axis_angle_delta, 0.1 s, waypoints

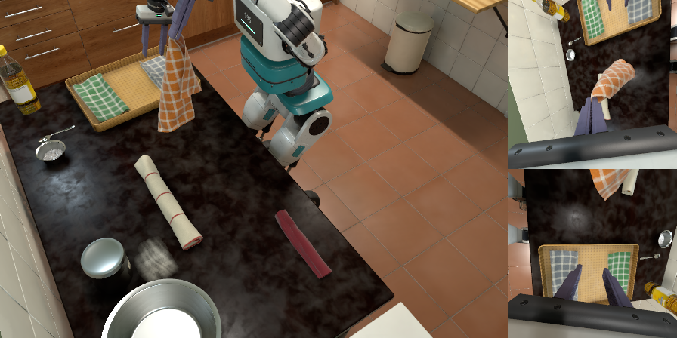R 457 -159 982, 26 0 -97, 97 0 26, 50. L 458 160 1235, 50 4 -87, -86 -7 -50, 2. Base. Camera 750 1190 1897, -30 -57 -77, -89 46 0

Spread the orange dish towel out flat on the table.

right position: 0.0 0.0 0.0; rotation: 0.42 -0.91 0.01 0.1
left position: 0.0 0.0 0.0; rotation: 0.55 0.46 0.70 0.2; gripper: 0.0
base: 0.0 0.0 8.1
